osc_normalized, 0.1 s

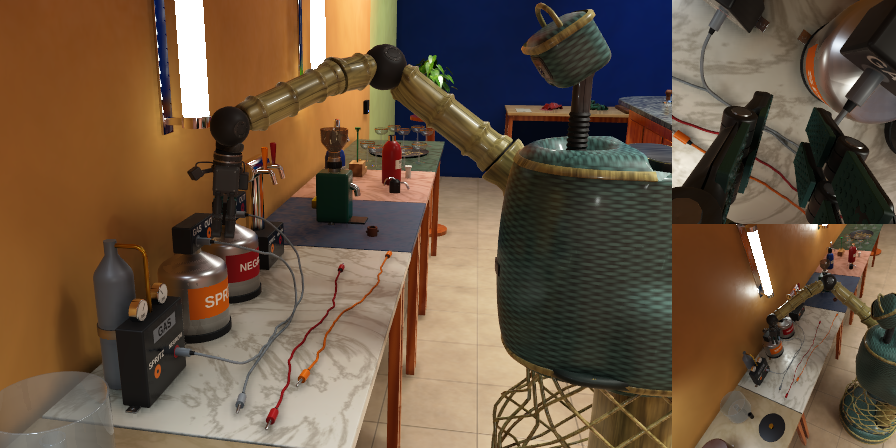R 825 52 298, 11 2 -99, 23 -97 0, 30. Base. Camera 400 1462 722, 11 -95 -28, -99 -12 0

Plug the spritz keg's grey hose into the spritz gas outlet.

[-0.040, 0.105, -0.027, -0.002, -0.001, 0.113, 0.37, 0.000, 0.000, 0.000]
